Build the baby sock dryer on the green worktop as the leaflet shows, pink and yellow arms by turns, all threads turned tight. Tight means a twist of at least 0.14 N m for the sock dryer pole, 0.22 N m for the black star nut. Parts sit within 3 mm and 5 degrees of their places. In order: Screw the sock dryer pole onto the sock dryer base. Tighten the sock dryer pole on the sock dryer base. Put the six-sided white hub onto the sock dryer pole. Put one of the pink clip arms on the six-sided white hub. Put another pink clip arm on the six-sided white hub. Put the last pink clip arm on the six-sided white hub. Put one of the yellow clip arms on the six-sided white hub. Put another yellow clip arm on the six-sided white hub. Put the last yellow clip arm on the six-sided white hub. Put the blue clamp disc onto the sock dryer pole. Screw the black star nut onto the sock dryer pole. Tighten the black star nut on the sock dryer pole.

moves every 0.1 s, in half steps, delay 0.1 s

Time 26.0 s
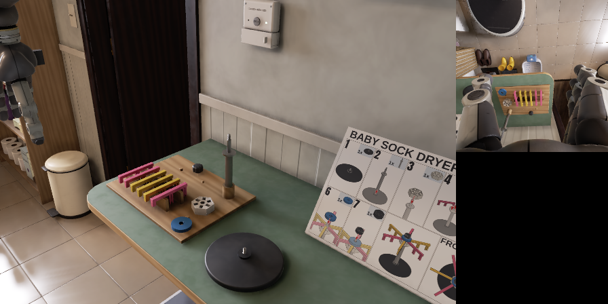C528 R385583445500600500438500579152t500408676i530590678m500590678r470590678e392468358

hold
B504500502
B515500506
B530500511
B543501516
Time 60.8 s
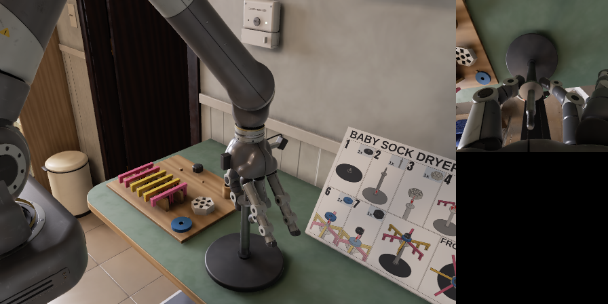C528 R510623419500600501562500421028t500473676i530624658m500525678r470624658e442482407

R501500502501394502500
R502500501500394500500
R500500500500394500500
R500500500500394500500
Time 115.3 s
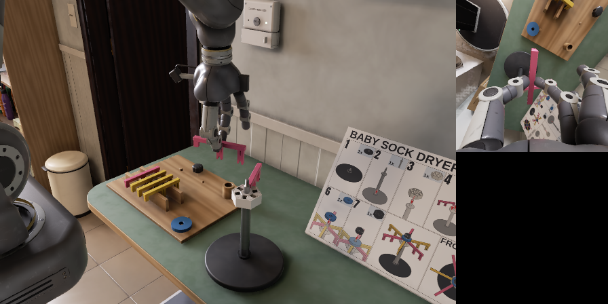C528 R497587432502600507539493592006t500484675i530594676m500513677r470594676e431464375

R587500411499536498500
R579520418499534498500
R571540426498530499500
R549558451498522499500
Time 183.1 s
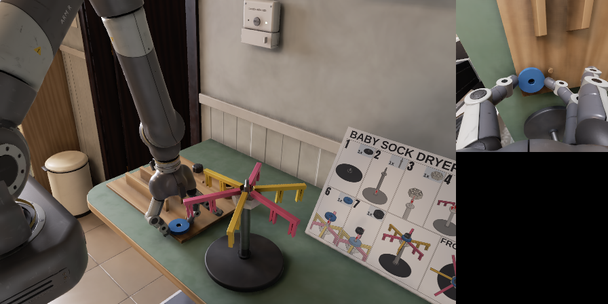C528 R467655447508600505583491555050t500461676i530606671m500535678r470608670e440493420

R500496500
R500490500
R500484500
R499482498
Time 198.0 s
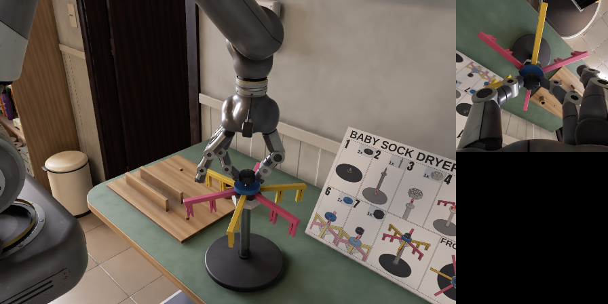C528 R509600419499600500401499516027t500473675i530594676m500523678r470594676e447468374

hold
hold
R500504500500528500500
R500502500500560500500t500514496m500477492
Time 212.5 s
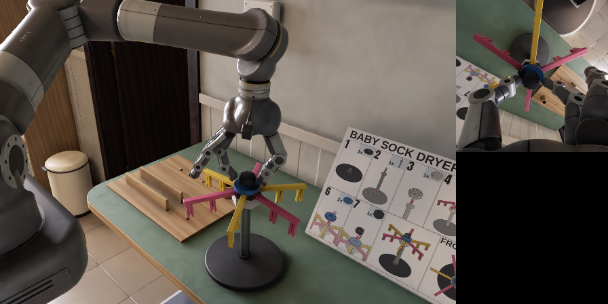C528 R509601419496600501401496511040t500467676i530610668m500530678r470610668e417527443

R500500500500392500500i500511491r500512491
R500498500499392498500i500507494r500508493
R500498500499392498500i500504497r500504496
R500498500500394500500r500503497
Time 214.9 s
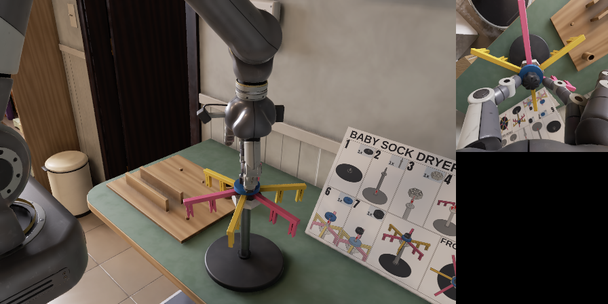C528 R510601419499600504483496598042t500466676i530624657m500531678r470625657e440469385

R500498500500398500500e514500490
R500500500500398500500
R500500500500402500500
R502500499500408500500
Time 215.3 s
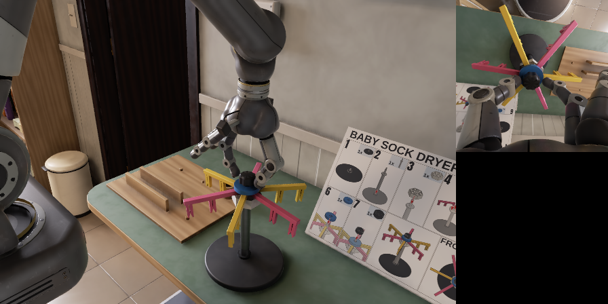C528 R509601419497600502413496549042t500466676i530624657m500531678r470625657e444469382

R500500500500424500500
R500500500500448500500
R500500500500472500500
hold
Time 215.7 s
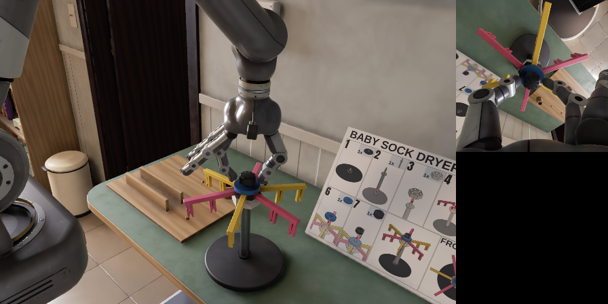C528 R509601419496600500400496508042t500466676i530624657m500531678r470625657e446469380

hold
Rt500504500m500497500
R500500500500502500500t500505500m500496500
Rt500505500m500496500
R500498500500502500500t500505500m500496500
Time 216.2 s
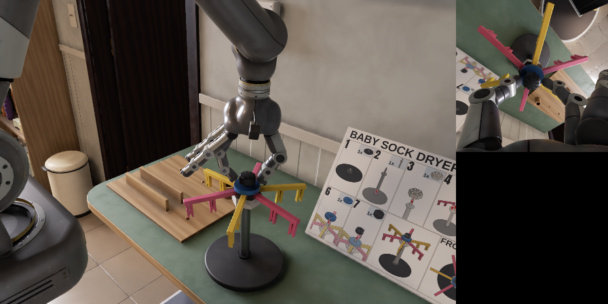C528 R509601419496600500400496508038t500468676i530624657m500529678r470625657e446469380

R499498498500504500500t500505500m500496500
R499500498500508500500t500502500m500496500
R500500500500530500500m500499500
R500500500500558500500t500506498i500498502m500493498r500498501
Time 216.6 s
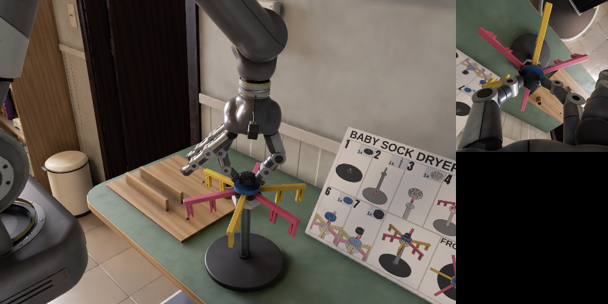C528 R509600419496600500401496511031t500472676i530624657m500526678r470625657e445469380

R498500501500582500500t500511496i500494505m500485495r500495505e485502513
R500500500500598500500t500515495i500493506m500480493r500492507
R498500501500602500500t500514495i500492506r500492506
R500500500500602500500i500492506m500480493r500492506
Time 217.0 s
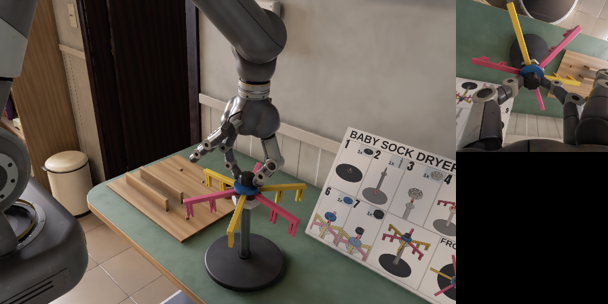C528 R510601419497600503431496572028t500473676i530619662m500525677r470620662e442469383

R500500500500602500500i500492506m500481493r500492506
R498500501500602500500i500492505r500492505e479500521
R499500502500604500500i500492505r500492505
R501500502500604500500i500492505r500492505
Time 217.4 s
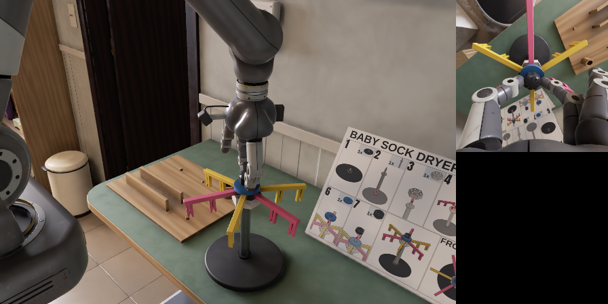C528 R510601419500600504503496600028t500473676i530609669m500525677r470609669e438470387

R501500502500602500500i500492505r500492505
R501500502500602500500i500492504r500492504
R501500502500604500500i500495502r500496502e472512535
R501500502500606500500i500497501r500498501
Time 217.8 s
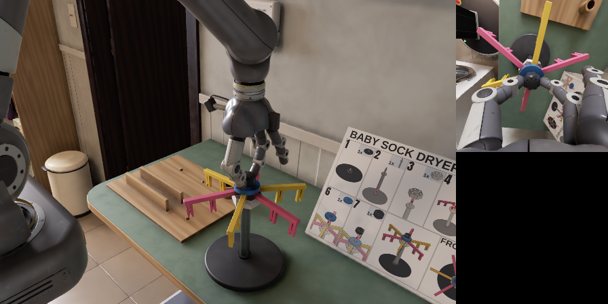C528 R510601419502600503567496574028t500473676i530601674m500524677r470601674e435470391

R501500502500608500500i500496502r500497501
R501500502500608500500
R502500501500608500500e468528557
R502500499500608500500r500498501
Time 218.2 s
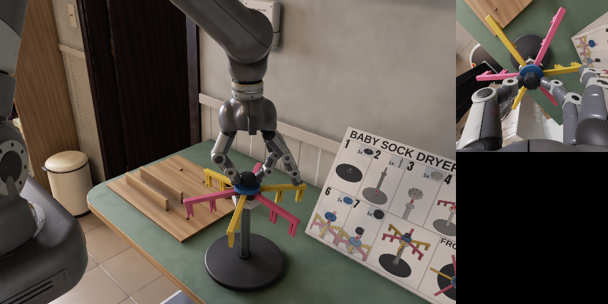C528 R509601419503600500599497489028t500473676i530596676m500524677r470596676e427476403

R501500502498606501500
R502500499498608501500
R502500499500608500500
R500500500500608500500e476558563
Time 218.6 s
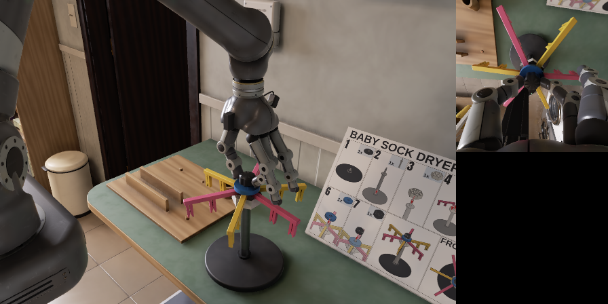C528 R509601419502600497566496425028t500473676i530595677m500524677r470595676e422483413

R502500499500608500500
R502500499500608500500
R500500500500608500500
R501500498500608500500
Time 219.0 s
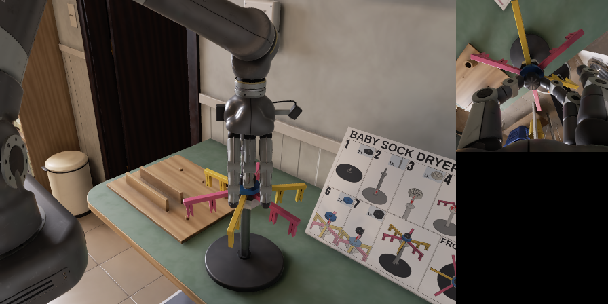C528 R509601419500600497489497401028t500473675i530595677m500525677r470595677e418496426

R500500500500608500500
R500500500501606502500
R499500498501608502500
R499500498500608500500
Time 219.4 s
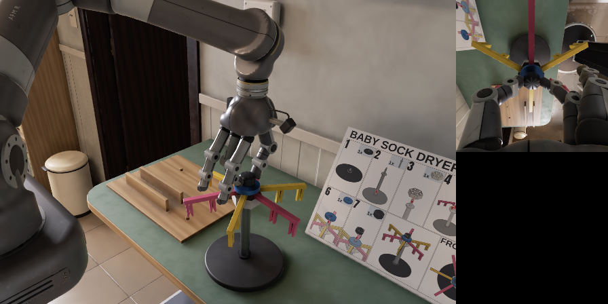C528 R509601419497600498413496451028t500473675i530595677m500524677r470595676e416515438

R499500498500608500500
R500500500501608502500
R500500500501602502500
R500500500500594500500
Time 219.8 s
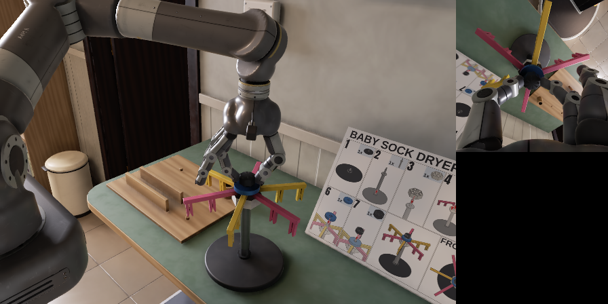C528 R510601419497600501403496522028t500473676i530595677m500524677r470595676e416527443

R498500501500576500500e504566515
R498500501501550502500e506562513
R500500500501528502500e508546508
hold
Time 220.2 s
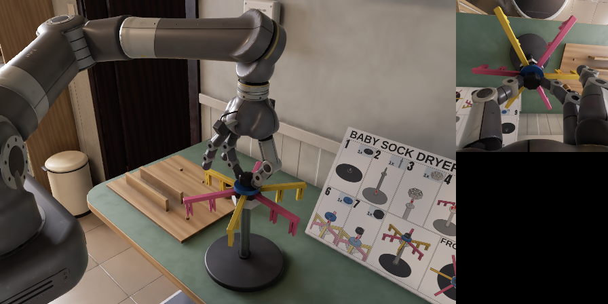C528 R510601419498600503431497572028t500473676i530595677m500524677r470595677e417541447

hold
Rt500511497m500486495
R498500501500498500500t500504499m500495499e502514501
Rt500499500m500501500e505524503
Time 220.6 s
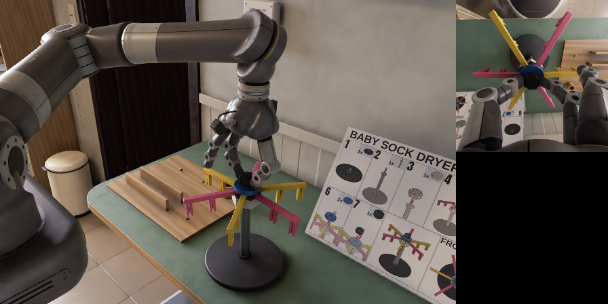C528 R510601419497600503435496576028t500473676i530595677m500524677r470595677e418544447

R500500500500492500500t500498500m500502500
R500500500500468500500t500497500m500503500
R500500500500440500500t500497500m500504500
R500500500500416500500t500497500e492430488
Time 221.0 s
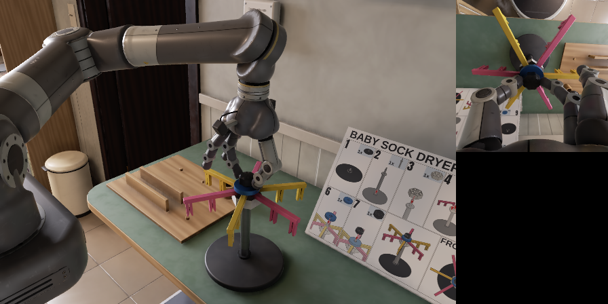C528 R509601419497600502422496563034t500470676i530595677m500527678r470595677e418542447

R500500500500400500500i500502499r500502499
R499498498500394500500i500512493r500512493
R499498498500392500500t500499500i500517491m500501500r500517491
R500498500499390498500i500517490m500501500r500517490
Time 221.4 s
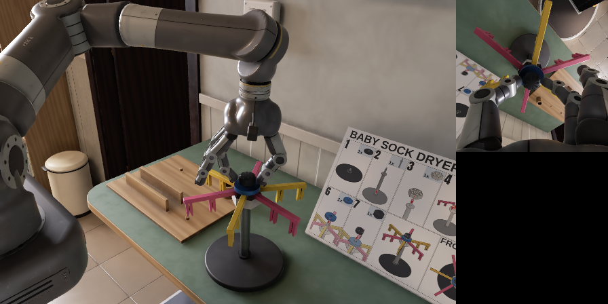C528 R509601419496600500401496490039t500468676i530600674m500530678r470600674e417524442

R500498500499392498500i500516489r500516489
R498500501500394500500i500512491m500501500r500513490
R500500500500392500500i500510492r500511492
R500498500499392498500i500506495
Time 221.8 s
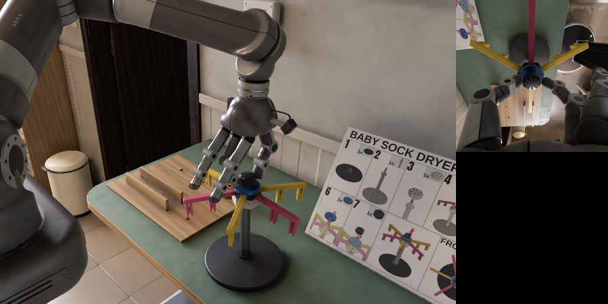C528 R509601419497600497441496419040t500467676i530620661m500531678r470620661e416508435

R499498498499392498500i500503497e499438461
R500500500500394500500i500503497r500500499
R500500500500394500500r500502498
R500498500500392500500i500504496r500503497
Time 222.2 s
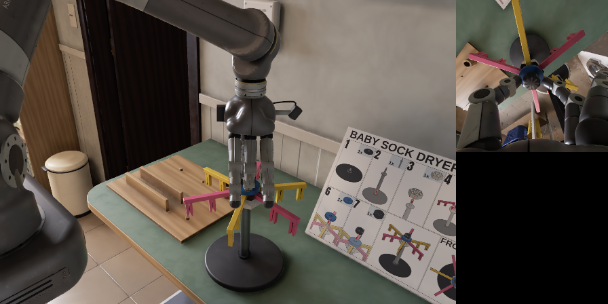C528 R510601419500600496521496402041t500467676i530622660m500531678r470622660e418494425

R499498498500392500500r500505496
R500500500500394500500e521446442
R500500500500394500500r500503497
R500498500500392500500i500503497
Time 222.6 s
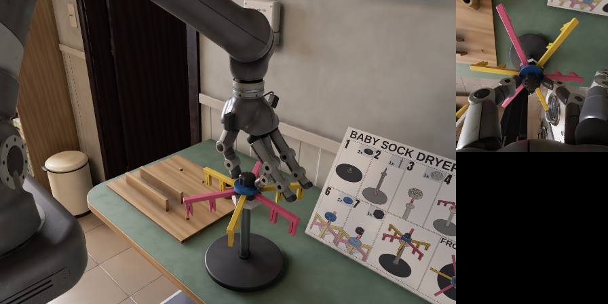C528 R510601419503600498582496442041t500467676i530622659m500531678r470624657e422484415

R499498498502392499500e527460440
R499500498502394499500
R500500500500394500500i500505496
R502498499500392500500
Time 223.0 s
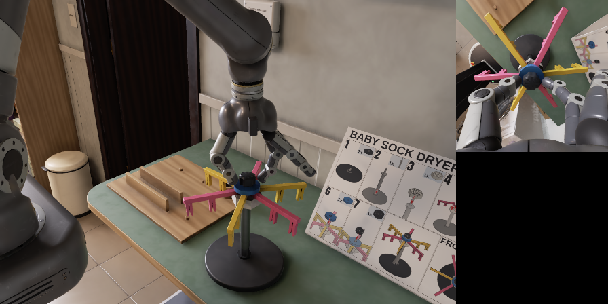C528 R510601419503600501597496522041t500467676i530621660m500531678r470625656e428475401

R502498499500392500500i500504497
R500500500500396500500i500501499e522488469
R498500501500398500500
R498500501500398500500i500499501
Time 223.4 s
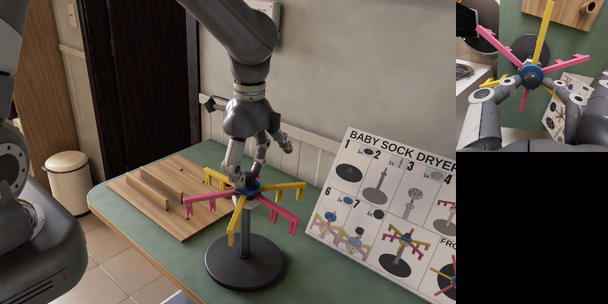C528 R510601419502600503549496587041t500467676i530626656m500531678r470625656e435471392

R502498499500398500500i500501499
R502500499500398500500
R500500500500398500500i500501499e517498485
R500500500500398500500
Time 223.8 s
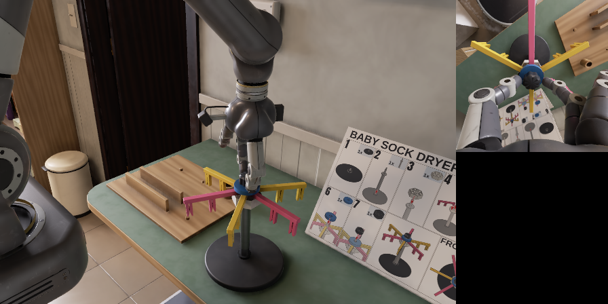C528 R510601419499600503462496592041t500467676i530624658m500531678r470625656e441470385

R500500500500398500500
R499500498500402500500
R499500498500408500500i500502498
R500500500500426500500e508502498
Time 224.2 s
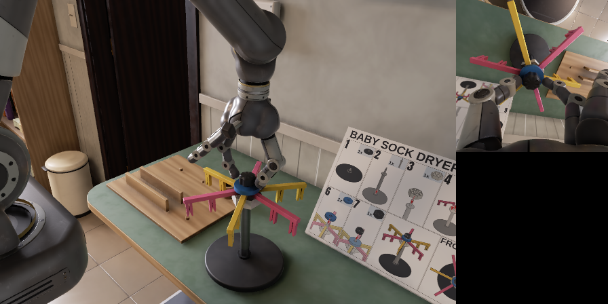C528 R509601419497600501408497539041t500467676i530623658m500531678r470625656e444469382

R501500502500452500500
R501500502500474500500
hold
hold
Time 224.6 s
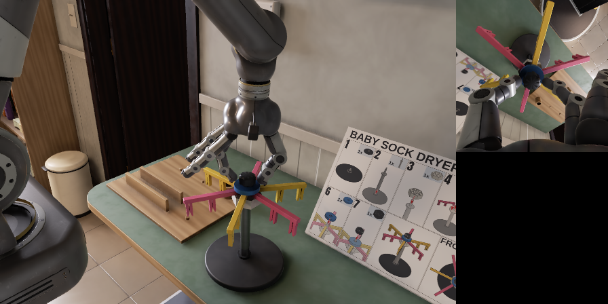C528 R509601419497600500400497508041t500467676i530623659m500531678r470625656e444470382

hold
Rt500505500i500502498m500496500
R500500500500502500500
Rt500505500m500496500
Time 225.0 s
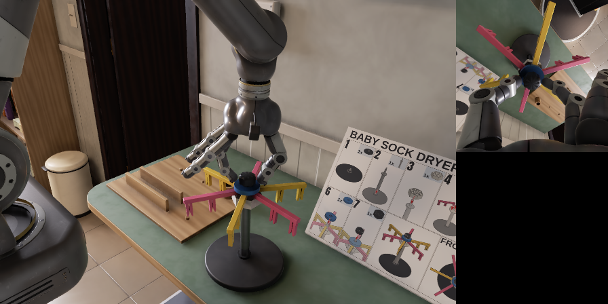C528 R510601419497600500400497508036t500470676i530622659m500529678r470625656e444470382

R500500500500502500500t500505500m500496500
Rt500505500m500496500
R498500499500508500500t500501500m500499500
R498500499500530500500t500508497i500501499m500488496r500496503
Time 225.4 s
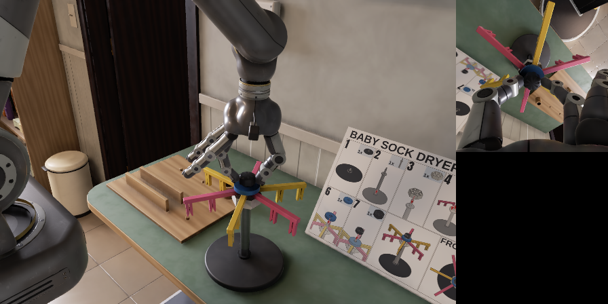C528 R510601419497600500401497511031t500472676i530622659m500527678r470625656e444469382

R500500500500556500500t500516494i500497502m500477491r500493506
R500500500500582500500t500522491i500493505m500469487r500493506
R500500500500598500500i500492506m500471488r500492506
R500500500500604500500t500521492i500495504m500470488r500492506e482502516
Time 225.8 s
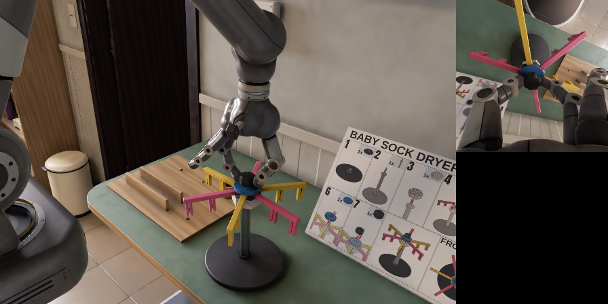C528 R510601419497600502417497556028t500474675i530614666m500524677r470619662e443470383

R498498501500606500500i500498501r500492506
R498498501500606500500r500492505
R500500500500606500500i500499500r500492505
R501498502500604500500i500495503r500492505e478504525
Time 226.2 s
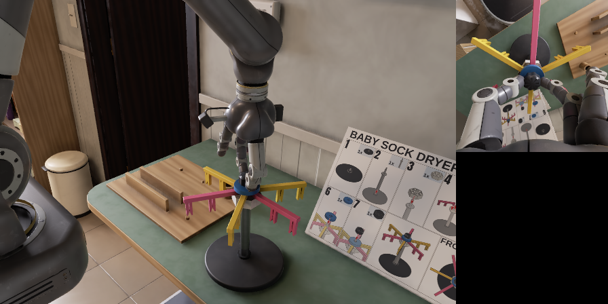C528 R510601419500600503495497600027t500474675i530609669m500524677r470608669e438470387

R501498502500604500500i500493504r500492505
R501500502500606500500i500493504r500492505
R501500502500606500500e472510535
R501500502500606500500i500496502r500496502
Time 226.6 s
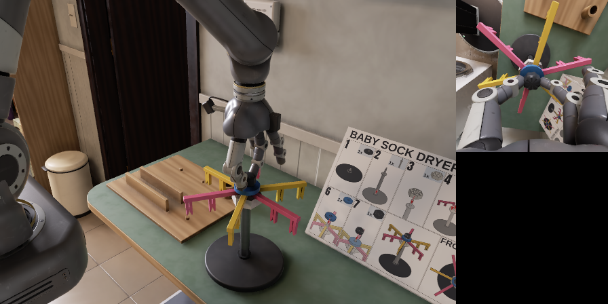C528 R510601419502600503562497578027t500474675i530602673m500524677r470600674e435471392

R501500502500604500500
R502500501500604500500i500496502e468524549
R502500501499606498500r500498500
R501500502499606498500
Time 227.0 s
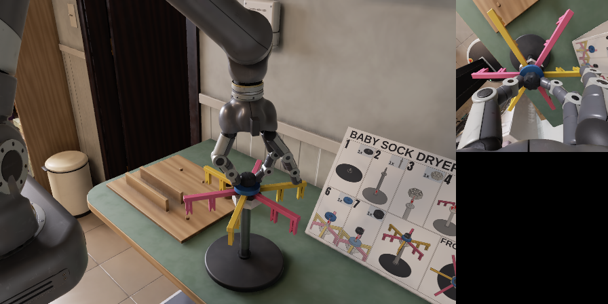C528 R509601419503600501600497508027t500474675i530599675m500524677r470597676e428475401

R502500499500606500500
R502500499501606502500e473550566
R502500499500604500500
R502500499500604500500
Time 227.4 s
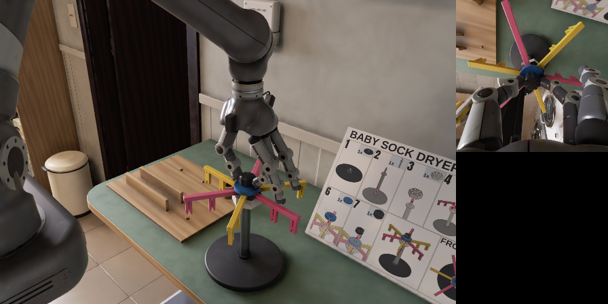C528 R509601419503600497567496426027t500474675i530597676m500524677r470595676e420487418

R502500499500606500500
R502500499500606500500
R501500498500604500500
R501500498501590502500e495560543
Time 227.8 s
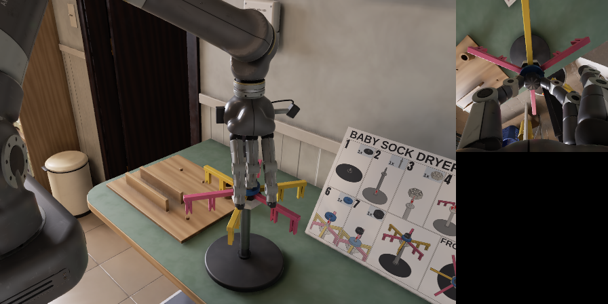C528 R509601419500600496491496400028t500474675i530597676m500525677r470595676e416501430

R501500498501574502500
R499500498500562500500
R499500498500552500500
R499500498501550502500
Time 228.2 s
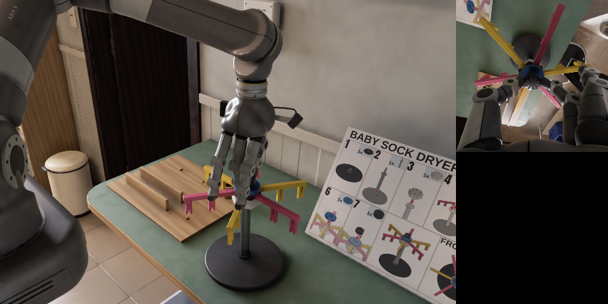C528 R509601419499600497450496414028t500474675i530597676m500525677r470595676e415508435

R499500498501548502500
R499500498500540500500
R499500498500532500500
R499500498500520500500
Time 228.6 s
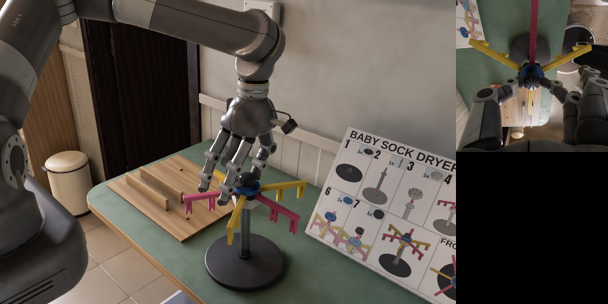C528 R509601419497600497425496434028t500474675i530597676m500525677r470595676e416514438

R499500498500510500500
hold
hold
Rt500511497m500484495
Rt500499500m500499500
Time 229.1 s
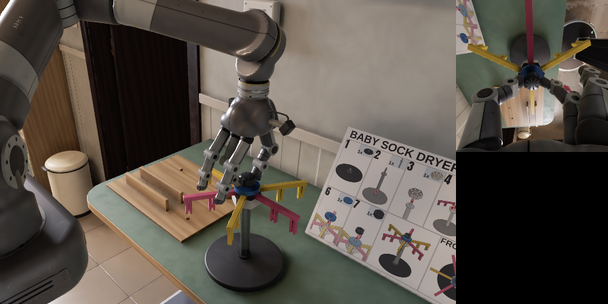C528 R510601419497600498422496437028t500473676i530597676m500525678r470595676e416516439

Rt500499500m500501500
Rt500498500m500502500
Rt500497500m500503500
Rt500494500i500508496m500506500r500508496
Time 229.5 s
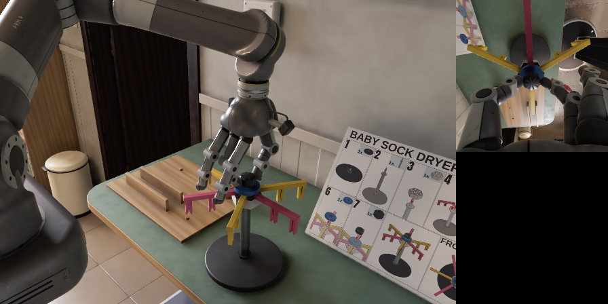C528 R509601419497600498421496438034t500470676i530597676m500527678r470595676e416516439

Rt500493500i500516490m500506500r500519490
Ri500521487r500520488
Rt500498500i500518487r500516489
R500492500i500512490r500513490
